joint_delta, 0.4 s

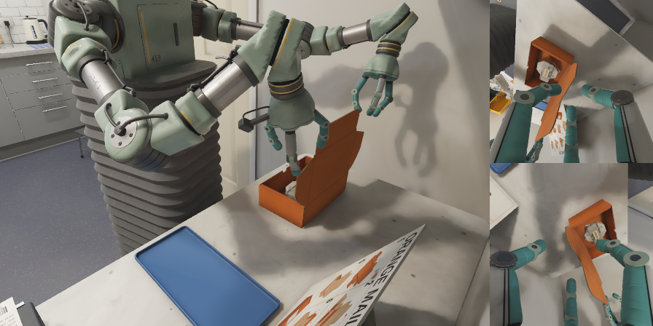R joints 59 24 -35 93 121 -140 -3, 558 -132 252, 9 33 -94, -27 92 29, 86, tips 0 -51 147, 44 25 147, -44 26 147. L joints 76 16 -33 39 113 -140 -68, 649 207 253, -9 -33 -94, 70 65 -29, 37, tips 0 26 146, 23 -13 147, -23 -13 147. Torso joints 396. Base. Camera 727 -670 538, -42 76 -49, 88 48 -1

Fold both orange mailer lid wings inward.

R505483484504492507513499t500500500i500500500m500500500 L490526500526527480517501t500500500i500500500m500500500 B503486497
